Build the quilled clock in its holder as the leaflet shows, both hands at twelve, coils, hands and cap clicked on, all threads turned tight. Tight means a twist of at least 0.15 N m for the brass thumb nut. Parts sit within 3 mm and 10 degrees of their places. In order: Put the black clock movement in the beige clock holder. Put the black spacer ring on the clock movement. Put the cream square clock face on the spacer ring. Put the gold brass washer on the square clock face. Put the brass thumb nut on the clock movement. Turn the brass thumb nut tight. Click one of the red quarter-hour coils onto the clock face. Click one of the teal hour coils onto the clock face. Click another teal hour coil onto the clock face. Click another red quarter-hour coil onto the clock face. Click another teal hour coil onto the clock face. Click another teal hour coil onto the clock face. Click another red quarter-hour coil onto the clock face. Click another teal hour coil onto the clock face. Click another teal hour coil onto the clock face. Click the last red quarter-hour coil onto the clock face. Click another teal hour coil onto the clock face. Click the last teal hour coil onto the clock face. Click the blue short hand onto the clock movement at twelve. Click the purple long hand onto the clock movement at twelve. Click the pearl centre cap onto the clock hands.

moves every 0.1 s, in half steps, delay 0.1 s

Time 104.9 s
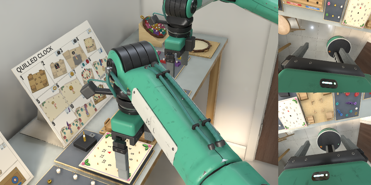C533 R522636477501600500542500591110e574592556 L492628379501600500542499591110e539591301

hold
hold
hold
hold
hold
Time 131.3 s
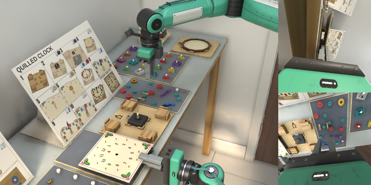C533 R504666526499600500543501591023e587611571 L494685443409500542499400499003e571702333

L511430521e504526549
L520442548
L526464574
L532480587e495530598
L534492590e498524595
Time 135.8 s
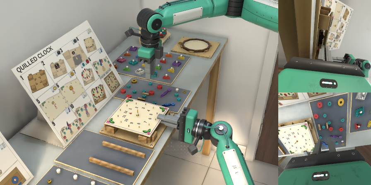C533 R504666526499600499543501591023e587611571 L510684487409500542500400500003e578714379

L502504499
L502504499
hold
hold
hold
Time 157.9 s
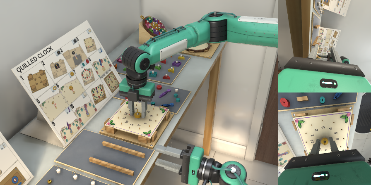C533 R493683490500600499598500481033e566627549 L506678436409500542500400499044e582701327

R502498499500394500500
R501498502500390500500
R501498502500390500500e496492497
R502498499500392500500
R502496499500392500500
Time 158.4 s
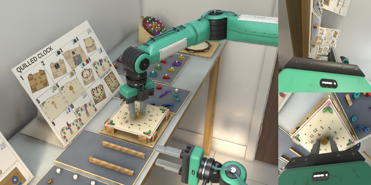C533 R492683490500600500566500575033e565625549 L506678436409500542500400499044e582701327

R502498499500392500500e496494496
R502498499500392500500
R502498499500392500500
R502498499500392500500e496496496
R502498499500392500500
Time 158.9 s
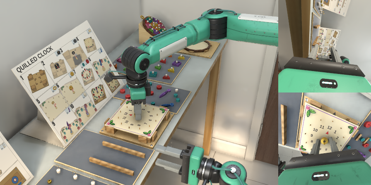C533 R492683489500600499469501595033e565623549 L506678436409500542500400499044e582701327

R502498499500392500500
R504498500500392500500e496492497
R504498500500392500500
R503496501500392500500
R503498501500392500500
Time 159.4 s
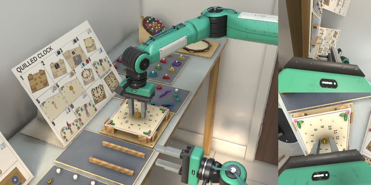C533 R492683489500600499402501520033e565622549 L506678436409500542500400499044e582701327

R502498499500392500500e499496498
R502498499500394500500
R503498501500394500500
R504500500500392500500e500496500
R503498501500390500500
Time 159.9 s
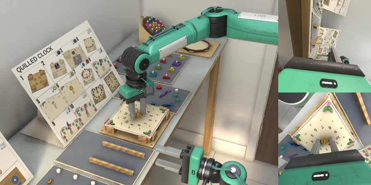C533 R493684489501600500433500426033e565621549 L506678436409500542500400499044e582701327

R503496501500390500500
R503498501498392501500e501498502
R502500504498394501500
R501498502500398500500
R503496501500426500500
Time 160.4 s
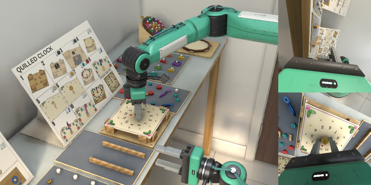C533 R493683490500600500529499404033e565621549 L506678436409500542500400499044e582701327

R503498501500460500500
R503498501500482500500e499496498
hold
hold
hold
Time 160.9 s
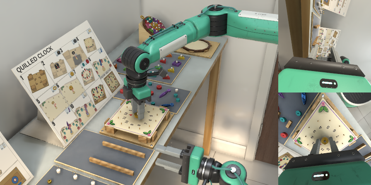C533 R493683490501600500547499412033e565621549 L506678436409500542500400499044e582700327

R502498499500500500467
hold
R503498501
hold
R503498501501506502500
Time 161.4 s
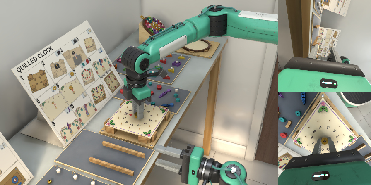C533 R493683490501600500547499412024e565621549 L506678436409500542500400499044e582700327

R503498501501528502500
R501498502500554500500
R501498502500580500500e499500498
R502498499500600500500
R502498499501606502500
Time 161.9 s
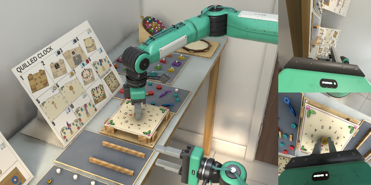C533 R493683490501600500489500401024e565621549 L506678436409500542500400499044e582701327

R503498501501608502500e500502500
R503498501501608502500
R503498501500610500500e499504498
R503498501500608500500
R503498501500608500500e499502498
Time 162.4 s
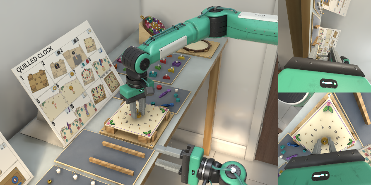C533 R493683489500600499409500460024e565622549 L506678436409500542500400499044e582701327

R503498501500610500500
R504498503500608500500
R504498503500606500500e496500496
R504498503502608499500
R504498503502610499500
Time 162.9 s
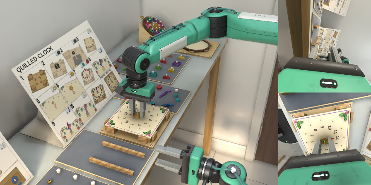C533 R492683489500600499419500559024e565623549 L506678436409500542500400499044e582700327

R503498501500608500500e499504498
R503498501500608500500
R504498500500608500500
R504500500500608500500e499506498
R504500500500608500500
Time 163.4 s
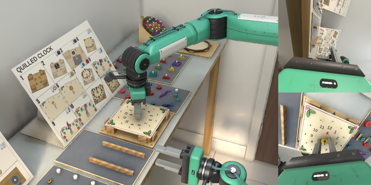C533 R492683490500600500511500599024e565624549 L506678436409500542500400499044e582701327

R504498500500608500500
R504498500500608500500e499504498
R504500500500610500500
R504500500500608500500
R504500500500606500500e499506498
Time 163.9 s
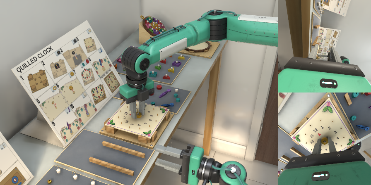C533 R492683490500600500592500540024e566626549 L506678436409500542500400499044e582701327

R504500498500608500500
R504498498500608500500
R504498498500602500500e498506496
R502498499500574500500
R502498499500540500510
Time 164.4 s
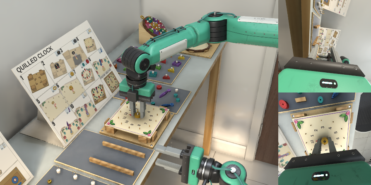C533 R493684490500600500587499451024e566627549 L506678436409500542500400499044e582701327

R503498501500518500509
hold
hold
R502500499500494500500
R502498499500472500500
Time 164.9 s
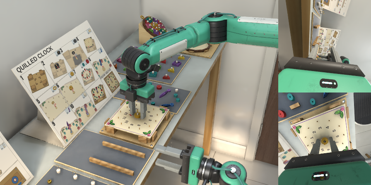C533 R493684490501600500584499445033e566627548 L506678436409500542500400499044e582701327

R503498501500446500500
R503498501500420500500e501492502
R503498501500400500500
R502496499500394500500
R503498501500392500500e496492497
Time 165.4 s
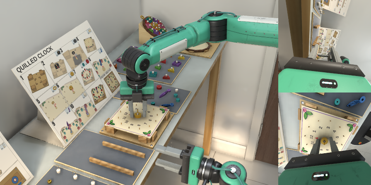C533 R493684490500600500598500521033e565626549 L506678436409500542500400499044e582701327

R503498501500392500500
R501498502500392500500
R502498499499392498500e499496498
R502498499499392498500
R502498499500392500500e496490497
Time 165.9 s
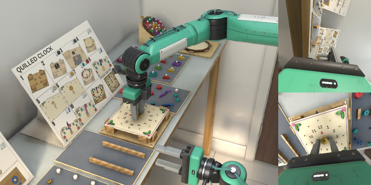C533 R493684490500600500531500595033e565624549 L506678436409500542500400499044e582700327

R503498501500392500500
R503496501500390500500
R503498501500392500500
R503500501500394500500e500496500
R503498501500392500500
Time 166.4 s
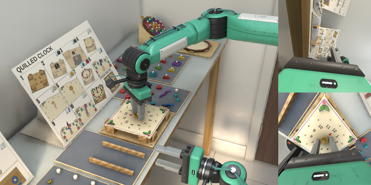C533 R493684490500600500434500575033e565623549 L506678436409500542500400499044e582701327

R501496502500392500500
R501498502500392500500e496494496
R502498499500392500500
R502498499500392500500
R503500501500390500500
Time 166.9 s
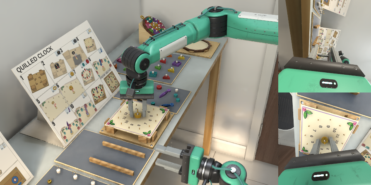C533 R493684490500600500402500480033e565622549 L506678436409500542500400499044e582700327

R503498501500392500500e496494497
R502498499500394500500
R502496499500392500500
R503498501500392500500e500494500
R503500501500390500500
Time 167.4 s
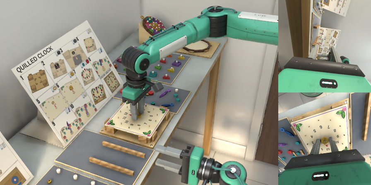C533 R493684490500600500468500405033e565621549 L506678436409500542500400499044e582701327

R503498501500392500500
R503496501500398500500
R503498501500428500500e499496498
R502498499500460500500
R502498499500482500500
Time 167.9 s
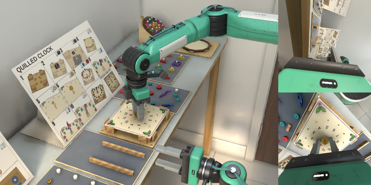C533 R493683490500600500544500410033e565620549 L506678436409500542500400499044e582700327

hold
hold
hold
R503498501498500501467
hold
R503498501500500500500
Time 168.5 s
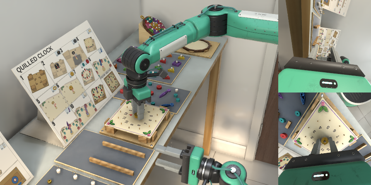C533 R493684490500600499546499411024e565621549 L506678436409500542500400499044e582700327

hold
R502498499500516500500
R503498501500540500500
R503498501500568500500
R503498501500592500500e500498500
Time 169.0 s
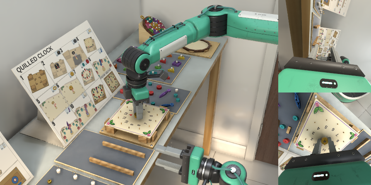C533 R493684490500600499517499402024e565621549 L506678436409500542500400499044e582700327

R503498501500604500500
R503498501500608500500
R503498501500608500500
R503498501500608500500e499502498
R501498502502608499500
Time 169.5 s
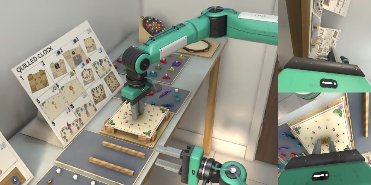C533 R493684489500600499425499434024e565622549 L506678436409500542500400499044e582701327

R501498502502608499500
R503498501501608502500e500502500
R503498501501610502500
R504498503500608500500
R504498503500608500500e496502496
